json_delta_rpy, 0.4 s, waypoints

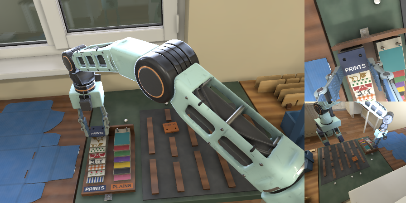R 646 260 98, 0 1 -100, -33 -94 -1, 55. Camera -15 299 703, 73 -28 -62, -40 -91 -5

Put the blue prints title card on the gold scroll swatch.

{"arm": {"position": {"x": -0.6, "y": -0.5, "z": -7.7}, "grip": 0.33}}
